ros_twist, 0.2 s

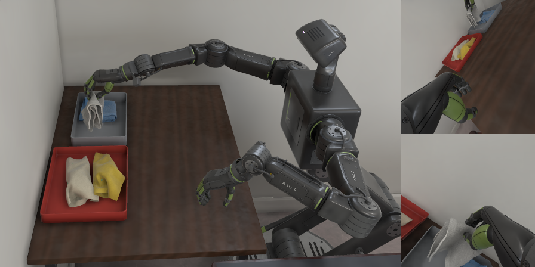R 790 -214 970, 47 0 -88, 88 1 47, 5, tips 13 42 122, 23 60 126, 4 63 126, -13 57 122, -27 55 109. L 411 322 931, 0 -1 -100, -87 50 0, 39, tips 15 -20 125, 21 -74 125, 4 -74 125, -13 -75 122, -28 -77 109. Base. Camera 647 1441 1935, -13 -82 -56, -99 12 6

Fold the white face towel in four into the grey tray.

right_twist: {linear: {x: 0.000, y: 0.000, z: 0.000}, angular: {x: 0.00, y: 0.00, z: 0.00}}
right_gripper: {position: 0.000}
right_thumb: {thumb_x: 0.000, thumb_y: 0.000, thumb_z: 0.000}
right_index: {index_x: 0.000, index_y: 0.000, index_z: 0.000}
right_middle: {middle_x: 0.000, middle_y: 0.000, middle_z: 0.000}
right_ring: {ring_x: 0.001, ring_y: -0.005, ring_z: 0.000}
right_little: {little_x: 0.000, little_y: 0.000, little_z: 0.000}
left_twist: {linear: {x: 0.000, y: 0.000, z: 0.000}, angular: {x: 0.00, y: 0.00, z: 0.00}}
left_gripper: {position: 0.040}
left_thumb: {thumb_x: 0.000, thumb_y: 0.000, thumb_z: 0.000}
left_index: {index_x: 0.000, index_y: 0.000, index_z: 0.000}
left_middle: {middle_x: 0.000, middle_y: 0.000, middle_z: 0.000}
left_ring: {ring_x: 0.000, ring_y: 0.000, ring_z: 0.000}
left_little: {little_x: 0.000, little_y: 0.000, little_z: 0.000}
cmd_vel: {linear: {x: 0.000, y: 0.000}, angular: {z: 0.00}}
